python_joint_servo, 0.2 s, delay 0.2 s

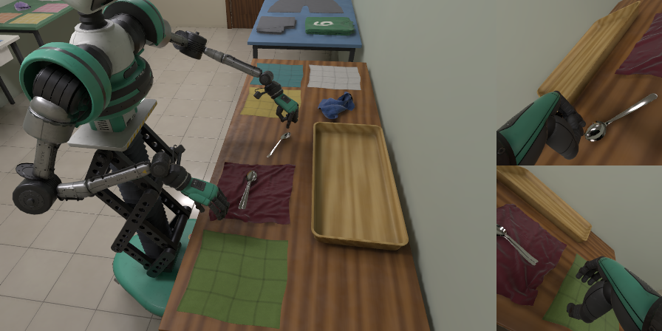R joints -29 23 -7 135 0 -61 24, 334 -203 901, 9 1 -100, 100 0 9, 50, tips 15 14 124, 21 79 125, 4 79 125, -13 80 122, -28 81 110. L joints 30 54 -46 74 78 -33 -24, 531 350 847, 6 -2 -100, -91 42 -6, 0, tips 21 -44 81, 17 -48 125, 6 -43 74, -10 -41 66, -22 -39 60. Torso joints 379. Base. Camera 575 -858 1680, -14 74 -66, 99 15 -3
right.servo_j([-0.509, 0.397, -0.126, 2.357, 0.005, -1.067, 0.415])
right.gripper.move(0.050)
right.move_thumb(0.015, 0.014, 0.124)
right.move_index(0.021, 0.079, 0.125)
right.move_middle(0.004, 0.079, 0.125)
right.move_ring(-0.013, 0.080, 0.122)
right.move_little(-0.028, 0.081, 0.110)
left.servo_j([0.526, 0.947, -0.805, 1.296, 1.365, -0.582, -0.419])
left.gripper.move(0.000)
left.move_thumb(0.021, -0.044, 0.081)
left.move_index(0.017, -0.048, 0.125)
left.move_middle(0.006, -0.043, 0.074)
left.move_ring(-0.010, -0.041, 0.066)
left.move_little(-0.022, -0.039, 0.060)
torso.move(0.379)
base.move(0.000, 0.000, 0.000)

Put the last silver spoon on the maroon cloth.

right.move_index(0.021, 0.078, 0.125)
right.move_middle(0.004, 0.078, 0.125)
left.servo_j([0.525, 0.947, -0.805, 1.295, 1.364, -0.581, -0.419])
left.gripper.move(0.086)
left.move_thumb(0.015, 0.008, 0.124)
left.move_index(0.019, -0.101, 0.126)
left.move_middle(0.004, -0.099, 0.125)
left.move_ring(-0.013, -0.093, 0.123)
left.move_little(-0.027, -0.077, 0.107)
